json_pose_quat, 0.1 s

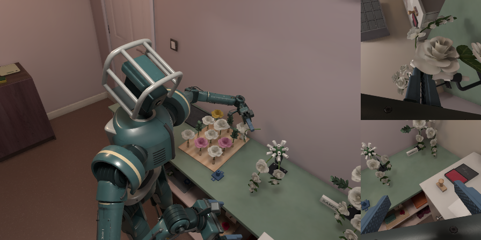R 439 -176 412, 63 59 -51, 68 -73 0, 110. L 418 496 281, 58 -77 -27, 19 45 -87, 4. Base. Camera 451 -627 1147, -31 73 -61, 92 40 2
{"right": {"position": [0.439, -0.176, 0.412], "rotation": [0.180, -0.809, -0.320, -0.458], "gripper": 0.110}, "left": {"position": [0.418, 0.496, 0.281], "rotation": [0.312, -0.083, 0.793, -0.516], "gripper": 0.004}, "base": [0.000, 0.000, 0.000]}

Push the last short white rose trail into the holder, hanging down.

{"right": {"rotation": [0.181, -0.809, -0.320, -0.459]}, "left": {"position": [0.431, 0.452, 0.251], "rotation": [0.359, -0.158, 0.739, -0.547], "gripper": 0.000}}
